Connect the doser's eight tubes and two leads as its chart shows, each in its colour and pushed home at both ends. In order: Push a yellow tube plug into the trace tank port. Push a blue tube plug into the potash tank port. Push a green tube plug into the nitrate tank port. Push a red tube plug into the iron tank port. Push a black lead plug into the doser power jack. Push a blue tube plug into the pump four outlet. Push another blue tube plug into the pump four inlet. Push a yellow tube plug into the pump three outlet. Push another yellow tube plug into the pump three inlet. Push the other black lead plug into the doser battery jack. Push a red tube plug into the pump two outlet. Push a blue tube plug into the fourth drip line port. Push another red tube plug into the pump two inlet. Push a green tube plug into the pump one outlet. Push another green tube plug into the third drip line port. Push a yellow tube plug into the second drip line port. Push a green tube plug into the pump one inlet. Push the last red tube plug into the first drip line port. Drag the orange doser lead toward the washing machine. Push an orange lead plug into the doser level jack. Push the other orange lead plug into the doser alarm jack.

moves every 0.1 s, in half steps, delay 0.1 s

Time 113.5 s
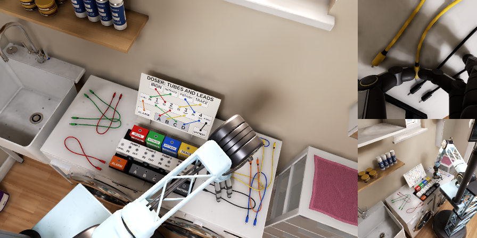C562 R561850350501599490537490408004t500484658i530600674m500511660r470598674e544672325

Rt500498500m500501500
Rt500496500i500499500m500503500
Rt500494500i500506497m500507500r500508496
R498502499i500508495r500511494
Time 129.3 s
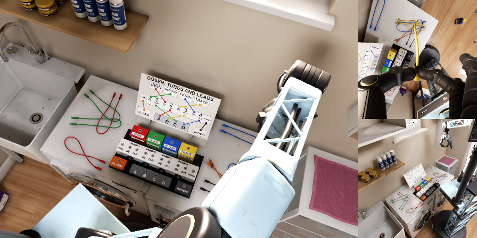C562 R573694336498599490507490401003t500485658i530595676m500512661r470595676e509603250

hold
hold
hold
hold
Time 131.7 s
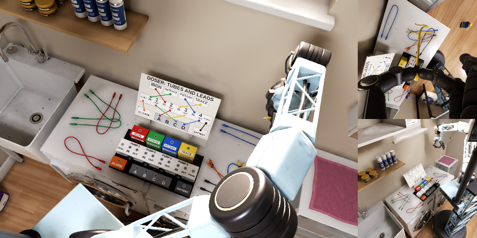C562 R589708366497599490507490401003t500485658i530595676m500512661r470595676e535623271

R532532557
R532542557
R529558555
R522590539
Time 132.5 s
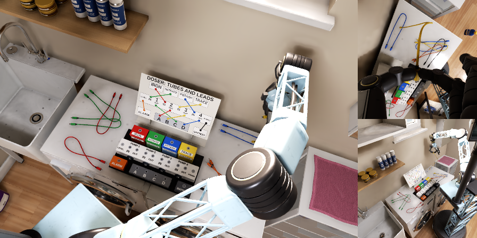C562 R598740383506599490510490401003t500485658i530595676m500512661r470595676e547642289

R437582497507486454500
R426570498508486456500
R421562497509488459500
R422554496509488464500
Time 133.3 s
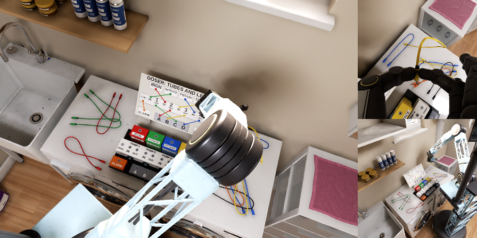C562 R572768383559581507522492403003t500485658i530595676m500512661r470595676e525625301

R428552494510490466500
R421558497512488461500e501560585
R414566498514486458500e506588604
R416564499515486460500
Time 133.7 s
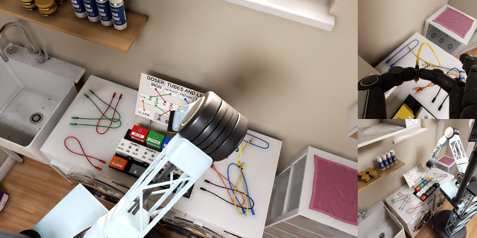C562 R557779383576562519529494404003t500485658i530595676m500511660r470595676e522631316

R423558498514488462500
R430552498515490465500
R432552499514490467500
R435552498514490467500
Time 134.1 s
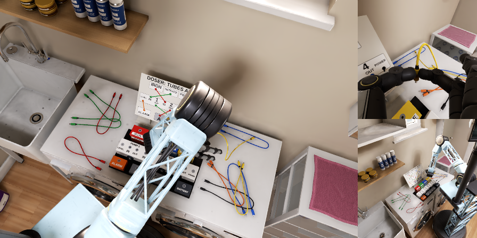C562 R541790383586539532536497407003t500485658i530595676m500511660r470595676e520653339

R437552497516490468500
R439552498515490469500
R450552500514492471500
R463554497515492474500
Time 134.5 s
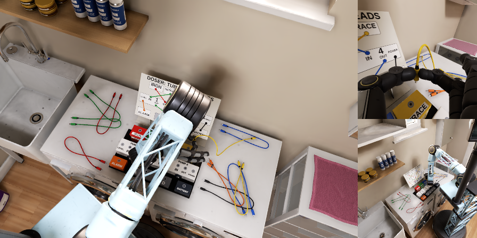C562 R528800383589517542543499410003t500485658i530595676m500511660r470595676e512679358

R470556500514494476500e444616551
R484554500510496483500e431588546
R496550503e435558535
R504534500e460530519
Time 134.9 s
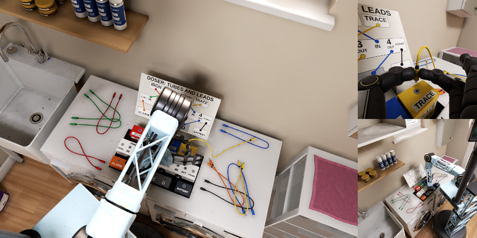C562 R523811384589501546546500411003t500485658i530595676m500512660r470595676e500701368

Re482506508
R503500499
hold
hold
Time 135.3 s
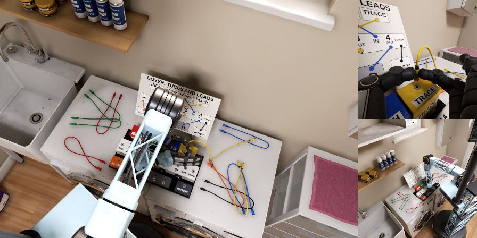C562 R524814384589501546546500411003t500485658i530595676m500512660r470595676e495705371

hold
hold
hold
R499504497
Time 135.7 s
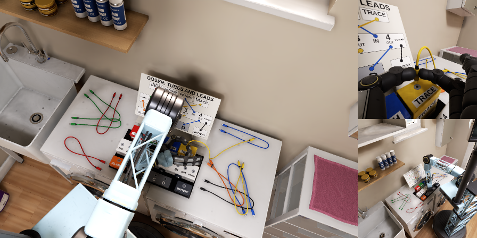C562 R524814384589501546546500411003t500485658i530595676m500512661r470595676e495705371

R499506493e485506506
R498508492e476504510
R497508496e474502510
R501508498e475506509
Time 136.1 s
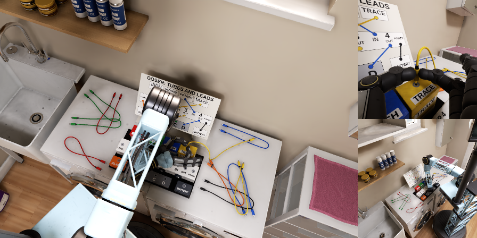C562 R523816383589501546546500411003t500485658i530595676m500512661r470595676e492706372

R504508500e475504509
R503508502e475502509
R502510501e472502510
R500510500e470508509
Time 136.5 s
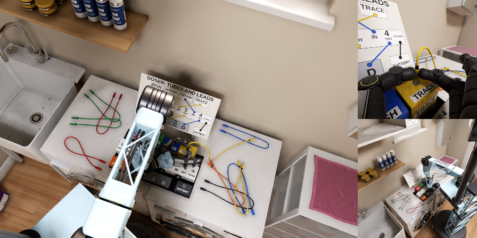C562 R524818383589501546546500411003t500485658i530595676m500512661r470595676e487706374

R498508499e476506507
R498508499e476504507
R498510499e470504509
R498510499e466506508
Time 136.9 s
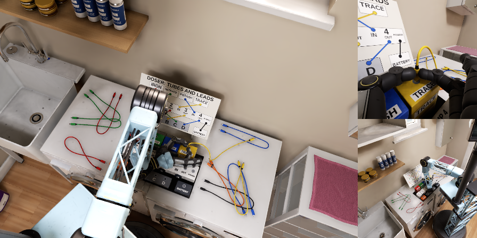C562 R524819383589501546546500411003t500485659i530595676m500511661r470595676e481707376

R498512499e471508507
R498512499e476508505
R498510499e482506504
hold
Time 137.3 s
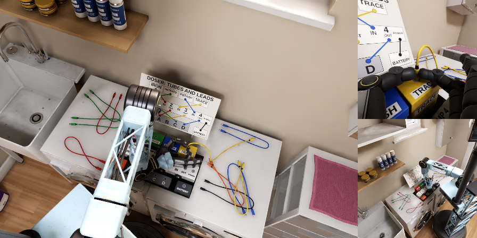C562 R524821383589501546546500411003t500485659i530595676m500512661r470595676e475708377

hold
hold
R500500500500500500500
hold
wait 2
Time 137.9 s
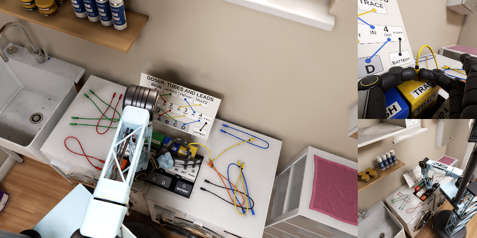C562 R524821383589501546546500411003t500485659i530595676m500512661r470595676e474708377

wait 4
Rt500513491m500479486
Rt500506497m500491495
Rt500499500m500499500
Rm500501500
Rt500499500
Rt500498500m500502500
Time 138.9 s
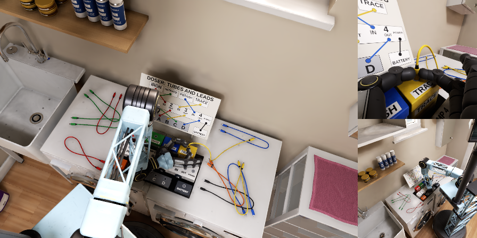C562 R524821383589501546546500411004t500484659i530595676m500512661r470595676e474708377

Rt500497500m500503500
Rt500494500i500507497m500506500r500507497
Rt500494499i500517491m500507499r500517491
Rt500496499i500522486r500517490
Ri500519487r500514491
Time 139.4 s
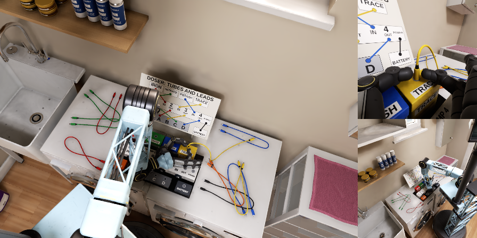C562 R524821383589501546546500411017t500479658i530606671m500519660r470606671e474708377

Ri500513490m500501500r500511491
Ri500508494r500510492
Rr500505496
Ri500502498r500503497
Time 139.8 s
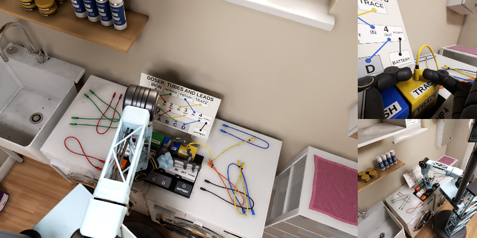C562 R524821383589501546546500411020t500477657i530623658m500520660r470618663e474708377

R488496493i500501499r500505496e475500504
R470492483r500504496e444494510
R453474478e442478509
R448450474r500502498e461456504
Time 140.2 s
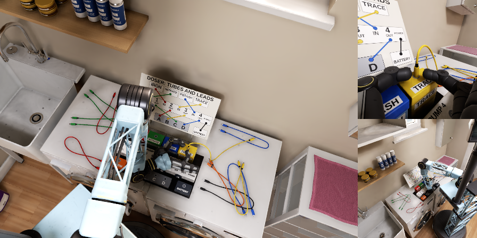C562 R520820381589501547547500411020t500477658i530625657m500520660r470623658e469708378

R463434475497508505500e487422495
R479426479495514513500
R499426481492520518500
R549450474488528525500
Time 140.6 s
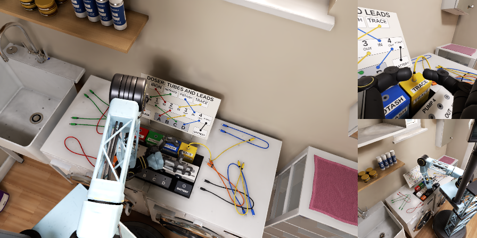C562 R513806376591508541541500409020t500477658i530625657m500520660r470624657e465693377

R599476466488534534500t500498500m500502500
R626492463489536537500m500503500
R626496463490536538500
R619496463494534540500
